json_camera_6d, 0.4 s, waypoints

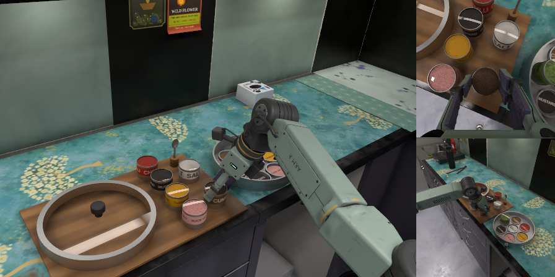R 21 115 873, -44 64 64, 50 -41 76, 53. Camera 1440, 7 -85 -51
{"arm": {"position": [0.021, 0.115, 0.873], "rotation": [-0.745, -0.652, 0.139, 0.503, -0.414, 0.759], "gripper": 0.053}}

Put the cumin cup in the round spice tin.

{"arm": {"position": [0.030, 0.071, 0.870], "rotation": [-0.743, -0.655, 0.139, 0.505, -0.412, 0.758], "gripper": 0.045}}
